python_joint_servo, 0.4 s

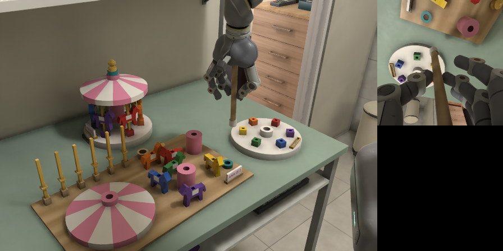R joints 14 22 -25 113 -10 43 -37, 467 -342 218, 5 -22 -97, 98 -19 10, 12, tips 0 -23 175, 30 31 178, 0 12 176, -30 31 178. Torso joints 830. Base. Camera 273 569 635, 29 -82 -50, -94 -34 1
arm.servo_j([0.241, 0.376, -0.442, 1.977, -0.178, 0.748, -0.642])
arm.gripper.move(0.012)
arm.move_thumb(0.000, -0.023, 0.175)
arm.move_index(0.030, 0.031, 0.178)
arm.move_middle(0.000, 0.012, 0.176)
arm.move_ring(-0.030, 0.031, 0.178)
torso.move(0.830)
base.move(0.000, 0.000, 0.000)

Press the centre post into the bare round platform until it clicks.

arm.servo_j([0.509, 0.449, -0.399, 1.940, -0.068, 0.674, -0.903])
arm.gripper.move(0.000)
arm.move_thumb(0.000, -0.018, 0.174)
arm.move_middle(0.000, 0.008, 0.174)
arm.move_ring(-0.030, 0.032, 0.178)
